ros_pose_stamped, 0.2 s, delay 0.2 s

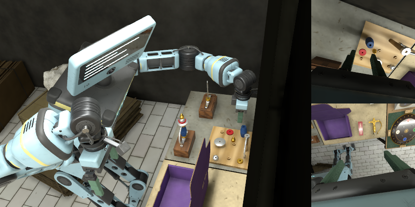R 288 -421 489, 0 0 -100, 0 -100 0, 110. L 621 212 121, -5 0 -100, -2 -100 0, 42. Base. Camera 634 -895 1187, -26 71 -65, 96 23 -13
right_pose: {position: {x: 0.2884, y: -0.4214, z: 0.4891}, orientation: {x: 1.000, y: 0.000, z: 0.001, w: 0.000}}
right_gripper: {position: 0.1100}
left_pose: {position: {x: 0.6209, y: 0.2122, z: 0.1206}, orientation: {x: -1.000, y: 0.010, z: 0.026, w: 0.001}}
left_gripper: {position: 0.0417}
base: {forward: 0.0000, left: 0.0000, turn_left: 0.000}

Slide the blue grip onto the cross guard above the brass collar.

right_pose: {position: {x: 0.2886, y: -0.4217, z: 0.4892}, orientation: {x: 1.000, y: 0.000, z: 0.001, w: 0.000}}
left_pose: {position: {x: 0.6394, y: 0.1949, z: 0.0955}, orientation: {x: -0.999, y: 0.052, z: 0.004, w: 0.001}}
base: {forward: 0.0000, left: 0.0001, turn_left: 0.000}
